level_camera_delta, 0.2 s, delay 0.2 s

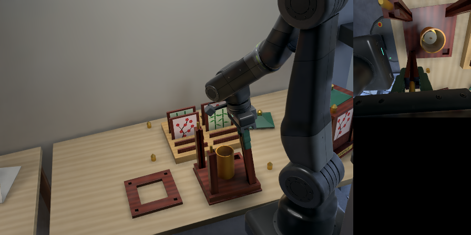R 138 713 880, 13 99 -8, -24 11 96, 24. Camera 899, -6 56 83, 99 10 0

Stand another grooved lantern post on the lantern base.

R507506496504499507476
